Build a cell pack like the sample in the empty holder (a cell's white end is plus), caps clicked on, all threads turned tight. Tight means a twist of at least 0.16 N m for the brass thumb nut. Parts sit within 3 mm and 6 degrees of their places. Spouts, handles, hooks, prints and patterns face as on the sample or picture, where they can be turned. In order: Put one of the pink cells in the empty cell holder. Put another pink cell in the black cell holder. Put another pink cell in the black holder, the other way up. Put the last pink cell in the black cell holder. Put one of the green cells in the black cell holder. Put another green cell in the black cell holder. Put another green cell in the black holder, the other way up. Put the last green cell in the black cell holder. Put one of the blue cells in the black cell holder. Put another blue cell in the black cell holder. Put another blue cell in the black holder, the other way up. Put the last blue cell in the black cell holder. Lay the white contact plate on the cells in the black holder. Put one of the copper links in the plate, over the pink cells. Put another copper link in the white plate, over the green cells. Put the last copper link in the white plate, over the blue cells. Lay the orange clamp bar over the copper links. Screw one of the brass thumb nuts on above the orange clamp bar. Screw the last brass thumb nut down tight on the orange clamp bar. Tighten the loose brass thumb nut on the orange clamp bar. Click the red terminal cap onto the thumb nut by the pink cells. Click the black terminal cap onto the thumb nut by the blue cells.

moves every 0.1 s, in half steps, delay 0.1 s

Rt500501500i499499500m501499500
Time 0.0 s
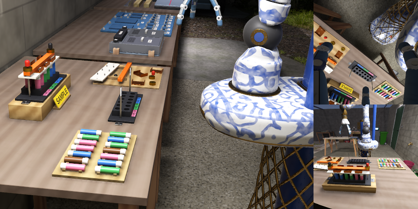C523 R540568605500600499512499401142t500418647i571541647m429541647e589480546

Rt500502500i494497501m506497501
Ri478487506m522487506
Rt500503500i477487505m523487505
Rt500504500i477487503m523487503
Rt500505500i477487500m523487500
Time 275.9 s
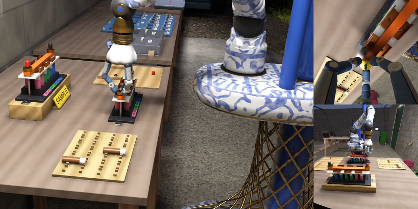C523 R479614544500600500600500499021t500482646i515509647m483511646e549510534

R499496498500488500500t500498500m498501500
R500496500500472500500t500498500i501501499m498501500
R501498502502440499500t500495500i503502499m496502500
R501500502502412499500t500491500i511505499m493503500
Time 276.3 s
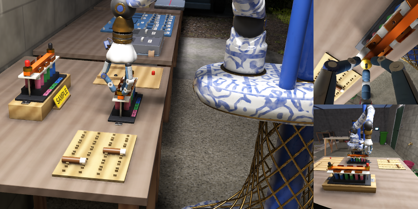C523 R479613543500600500597500523028t500478646i517511647m481512647e549508536

R500498500500398497500t500493501i509504500
R500498500500396497500t500495501
R500500500502396499500m498501500
R500500500500396500500
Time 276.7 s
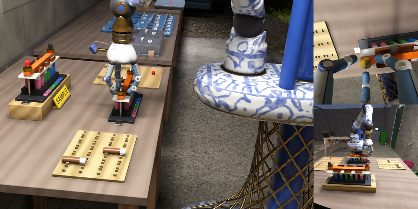C523 R479613543500600500554500584043t500471647i526515647m475515647e546504543

R501500502502394499500e490486529
R501500502502394499500
R500500500500396497500
R500500500500394497500
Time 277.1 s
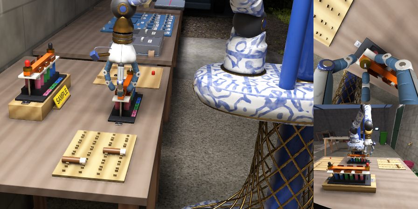C523 R479613543500600500479500598044t500470647i526515647m474515647e543501550

R500500500500394497500
R500500500500394500500
R500498500500396500500
R501498502502396499500e492494522
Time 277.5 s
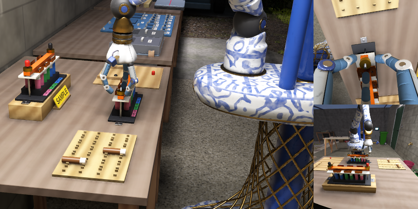C523 R479613543500600500416500554044t500470647i526515647m474515647e541499557

R500500500500394497500
R500500500500396497500
R500500500502396499500
R500500500500396500500
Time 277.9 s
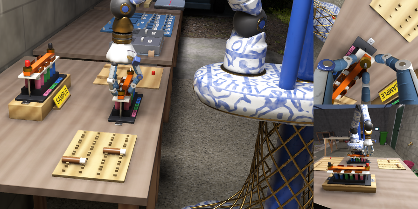C523 R479613543500600500402500478044t500470647i526515647m474515647e539498562

R500500500500396497500
R501500502500396497500
R501500502502396499500
R500500500500394500500
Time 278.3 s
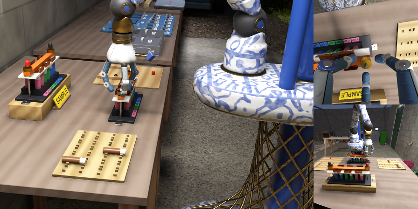C523 R479613544500600500446500416044t500470647i526515647m474515647e536497568

R502500499500394500500e491500520
R500500500502394499500
R500500500502394499500
R500500500500394497500
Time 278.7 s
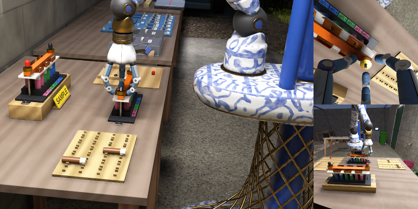C523 R479613543500600500522500403044t500470647i526515647m474515647e534498573

R501500502499396498500
R500500500500394500500
R502500499500396500500
R500498500500394500500e491504520
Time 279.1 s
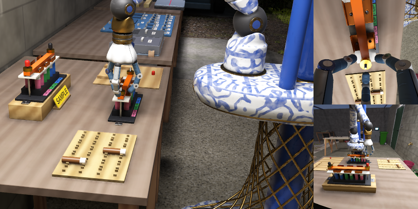C523 R479613543500600500584500446044t500470647i526515647m474515647e531498579

R500498500500394500500
R501500502500394500500
R501500502502394499500
R500500500502402499500
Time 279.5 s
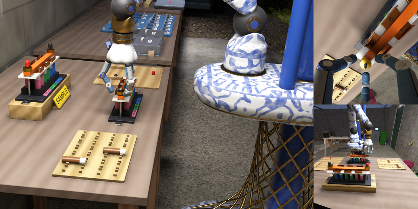C523 R479612544500600500597500523044t500470647i526515647m474515647e528500584

R500500500500440500500
R500500500499478498500
hold
hold
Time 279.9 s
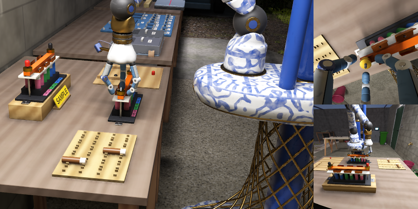C523 R479612544500600500588500548044t500470647i526515647m474515647e527501586

R500500500t500503500i498498500m502498500
R500502500t500505500i496497500m504497500
R500502500500502500500t500505500i496497500m504497500
Rt500505500i495497500m505497500
Rt500505500i495497500m505498500
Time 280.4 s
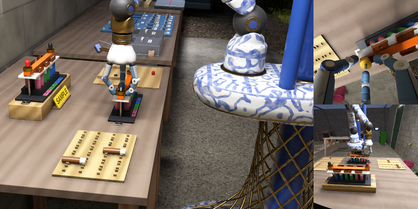C523 R479613544501600500588500547035t500475647i522513647m478513647e527501586

R501500502500508500500t500505500i495497500m505498500
R501500502501546502500t500505500i495497500m505497500
R500500500500584503500t500505500i495497500m504497500
R502500499498604501500t500500499i495497500m502498500
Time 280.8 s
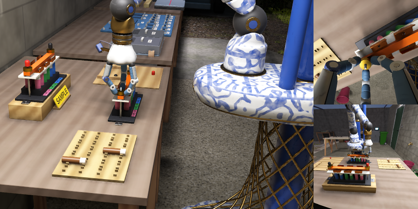C523 R479613544500600500597500526023t500481647i517509647m483510647e528500584

R500500500500606500500t500503498i496498498m504497498
R500500500500606500500t500508496i491495495m509494495
R499500498500606500500t500512495i487493492m514492492
R498498501500608500500t500512495i486493492m513492492
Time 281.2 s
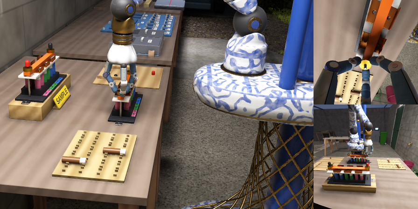C523 R479613544500600500587500450020t500481646i515508647m485509647e531499578

R498498501501606502500e516494466
R500498500500606503500i487492493m512491493
R500498500498604501500
R498498501498606501500
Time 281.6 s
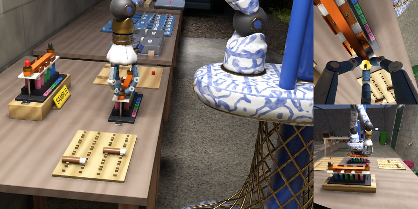C523 R479613543500600500525500403020t500482646i515509646m485510646e534498572

R498498501500606500500
R500498500500606500500
R500498503500608500500
R500498503500604503500
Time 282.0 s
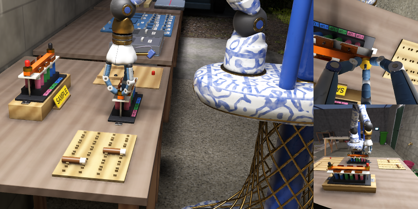C523 R479613543500600500448500414020t500482646i515509646m485510646e536498567

R500498500500604503500
R500496500498606501500
R500496503500606500500
R500498503500606500500e515504467
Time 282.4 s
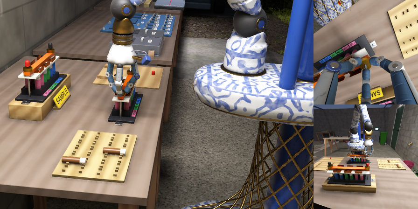C523 R479614543500600500403500477020t500482646i515509647m485510646e538498561

R501498502498606501500
R500496500500606503500
R500496500501604502500
R500496500500608503500
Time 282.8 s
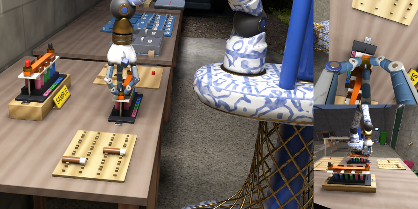C523 R479614543500600500415500552020t500482646i515509646m485510646e541500555

R500496500498608501500i487491492m512490493
R500496500498606501500
R500496500500606503500
R500496500500606503500
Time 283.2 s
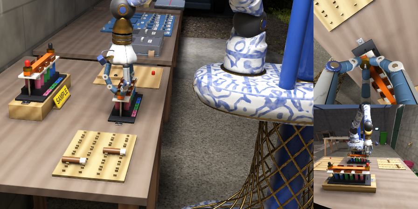C523 R479614543500600500478500598020t500482646i515509646m484509646e544502549

R500496500498606501500
R500496500498606501500
R500496500498606501500
R500496500500606500500e515522462
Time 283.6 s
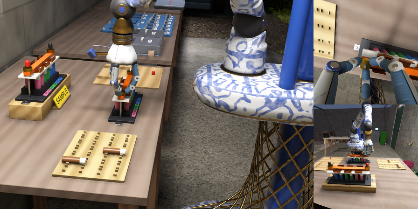C523 R479614543500600500553500584020t500482646i515509646m484509647e546505542

R499496498501606502500
R499494498500606503500
R499494498498598501500
R498496501498562501500
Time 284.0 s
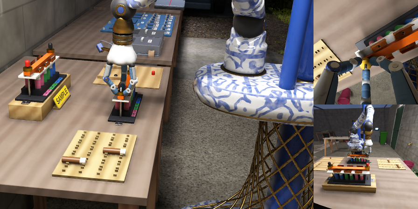C523 R479614543500600500595500531020t500482646i515509646m485510647e548508536

R498496501501522502500
hold
R497494500500500500500
hold
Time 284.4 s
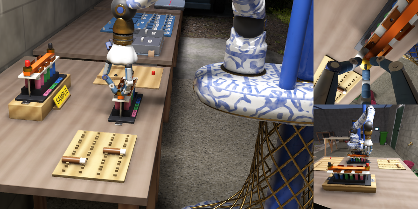C523 R479614543500600500600500503020t500482646i515509646m485510646e549510534

R500500500
hold
hold
hold
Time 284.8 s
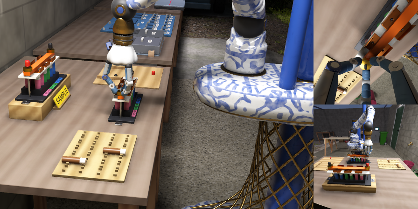C523 R479614543500600500600500502020t500482646i515509646m485510646e549510534

R498496501t500509496i489491494m510491494
R498494501t500504499i495496498m504496498
R498494501500500500500t500499500i501500500m499500500
R498496501500498500500i501500500m499500500
R500496500500488500500t500498499i501501499m499500499
R500496500502472499500t500498499i501501499m499500499
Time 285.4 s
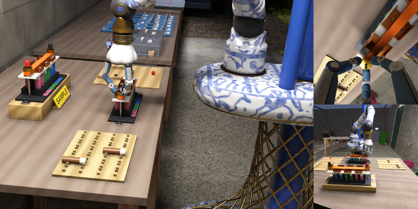C523 R479614543500600500600500503024t500481647i517510647m483511647e549510534

R501496502502438499500t500495500i503502499m496502499
R501498502502406499500t500490501i508504500m491504500
R501500502502390499500
R500500500502388499500
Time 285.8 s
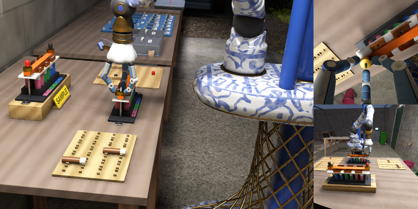C523 R479613543500600500590500544033t500475646i520512646m480513646e548507538

R500500500500390497500
R501500502500388497500
R498500501502386499500e490486529
R500500500502390499500
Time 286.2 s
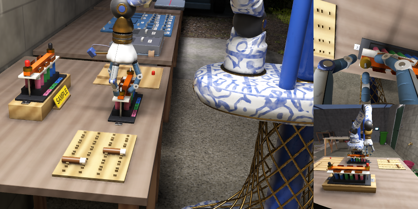C523 R479613543500600500527500596043t500470647i525515647m474515646e545503546

R500500500502388499500
R500498503500388497500
R501498502499390498500
R500500500499388498500
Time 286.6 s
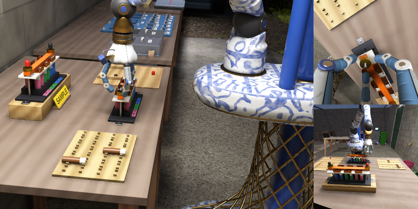C523 R479613544500600500439500579044t500470647i526515647m474515646e542499554

R500500500502388499500
R500500500502388499500
R500500500502390499500e489496522
R500500500500390497500
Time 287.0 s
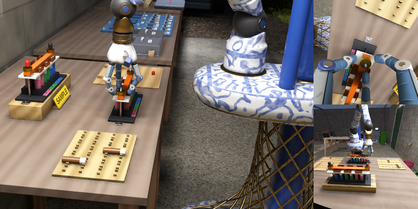C523 R479613543500600500401500517044t500470647i526515647m474515646e540498559

R500500500500388497500
R501500502502388499500
R501498502500390500500
R502500499500390497500
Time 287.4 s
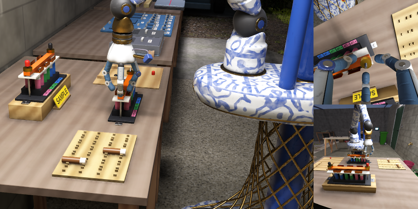C523 R479613544500600500421500439044t500470647i526515647m474515646e537498565

R500500500502390499500
R500500500500390500500e491500520
R500500500499388498500
R500500500502390499500
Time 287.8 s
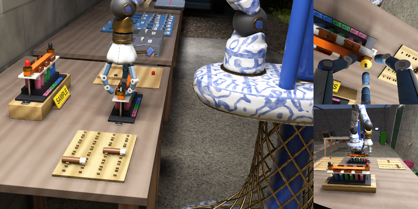C523 R479613544500600500502500400044t500470647i526515647m474515646e534497572

R500500500502388499500
R502500499502388499500
R501500502500388500500
R500498500499388498500
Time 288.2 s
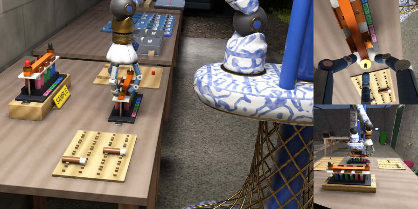C523 R479613544500600501576500435044t500470647i526515647m474515646e531498578

R500498500499390498500
R500500500500390500500
R501500502500390500500e490508523
R500500500500396500500
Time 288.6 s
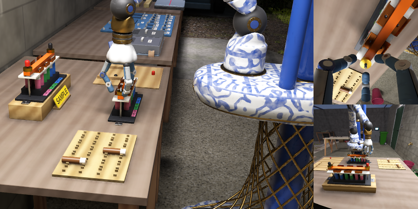C523 R479613544500600500599500512044t500470647i526515647m474515646e528500584

R500500500500434500500e489508522
hold
hold
hold
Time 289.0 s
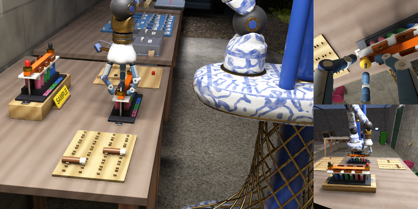C523 R479613544500600500587500549044t500470647i526515647m474515646e527501587

Rt500506500i495497500m504498500
R500502500
Rt500506500m504498500
R500500500500502500500t500506500i495497500m504498500
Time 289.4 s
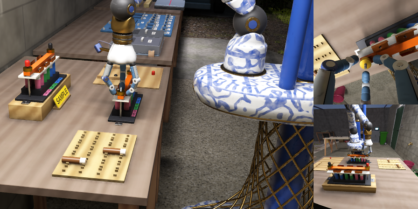C523 R479613544500600500587500549034t500476647i521512647m478513646e527501587

R500500500t500506500i495497500m504498500
R500500500500508500500t500506500i495497500m504497500
R500500500500546500500t500501499i495497499m504497500
R501500502500584500500t500500499i498498500m504497500
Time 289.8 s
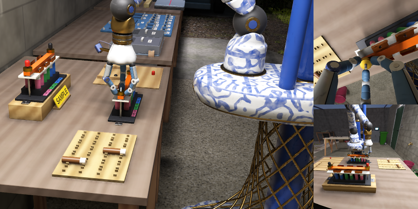C523 R479613544500600500591500542024t500481647i517510647m482511646e527501586

R501500502500602500500i500500499m504498500
R500498500500608500500m504498500
R500498500500606500500t500505498i494497497m504498498
R500500500501606502500t500509496i488494495m509494495
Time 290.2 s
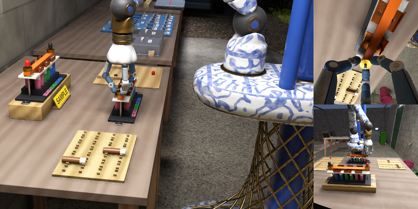C523 R479613544500600500595500469023t500479647i517509646m484510647e529499581

R500500500501606502500t500512495i484492493m513492492
R500498500498606501500
R498498501498608501500i486493493
R498498501500608500500m512492493
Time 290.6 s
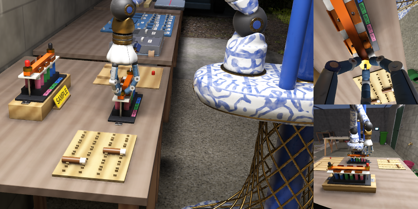C523 R479613544500600500535500406020t500482646i515508646m485510646e533498575

R500498500500604500500m512491493
R500498500501606502500
R498498501501606502500
R498498501498606501500
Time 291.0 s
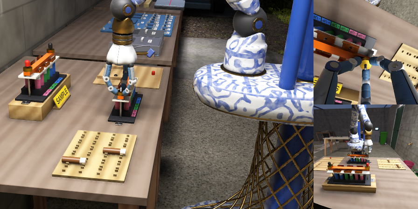C523 R479613543500600500459500409020t500482646i515508646m485509646e535498569

R500498503498608501500e514500470
R500498503498606501500
R500498503501606502500
R500498503501606502500
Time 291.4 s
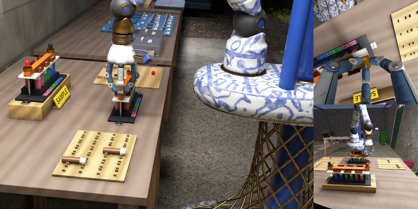C523 R479613543500600500409500458020t500482646i515508646m485509646e537498564

R500498503498604501500
R500498503498604501500
R501498502500608500500
R501498502501608502500i485495493m512490492
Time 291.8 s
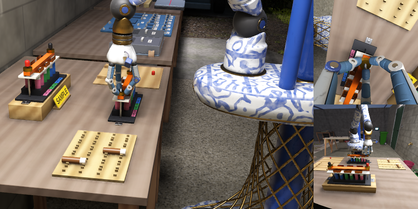C523 R479614543500600500410500543020t500481646i515508646m485509646e540499558

R501498502500608503500
R501498502498606501500
R501498502498604501500
R501496502500606500500
